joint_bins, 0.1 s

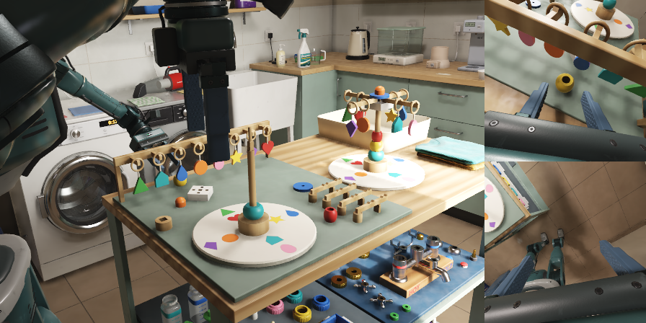R joints 123 66 -93 120 -64 107 -122, 339 -271 1237, 0 0 -100, 0 -100 0, 110. L joints 39 83 -83 59 -7 66 -122, 370 544 919, 46 -65 -60, -82 -58 0, 56. Torso joints 496. Base. Camera 252 -735 1372, 25 91 -34, 96 -28 -5

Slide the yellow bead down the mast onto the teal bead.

128 128 128 128 128 128 128 255 128 125 128 129 128 124 128 129 128 128 128 128
